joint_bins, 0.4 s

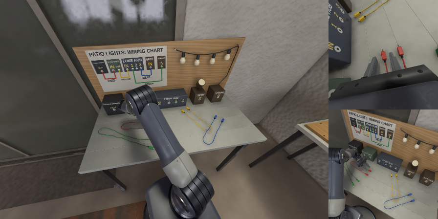R joints -19 58 66 140 -87 134, 554 5 42, -15 -72 -68, -98 21 0, 36. Torso joints 428. Camera 18 107 660, 67 -24 -70, -35 -94 -1

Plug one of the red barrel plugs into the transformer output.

132 134 134 125 138 133 83 128
